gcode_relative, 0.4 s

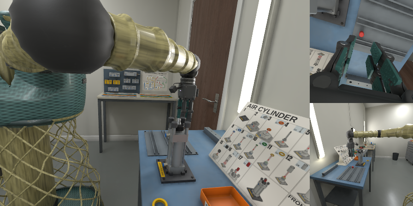R 706 -276 181, 1 0 -100, 1 100 0, 32. Base. Camera 471 -862 376, 16 96 -22, 99 -15 6

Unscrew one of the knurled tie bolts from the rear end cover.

G91 G1 X-2.8 Y-9.5 Z72.0 A0.1 B-0.2 C-17.5 S32.3
